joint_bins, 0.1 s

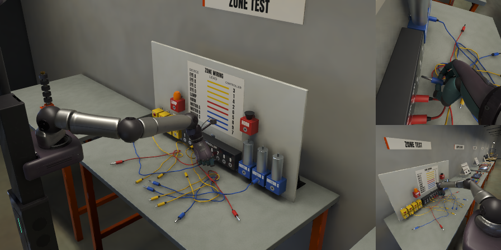R joints 54 92 75 60 70 -73 -50, 663 -320 54, 38 17 -91, -30 -91 -30, 3, tips 16 34 106, 18 58 108, 6 45 62, -10 44 56, -22 42 51. Torso joints 801. Base. Camera -443 -1529 1077, 56 70 -45, 77 -64 -2

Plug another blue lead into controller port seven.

125 128 128 123 130 125 125 0 128 128 128 128 128 128 128 128 128 128 128 128 128 128 128 128 128 128 128
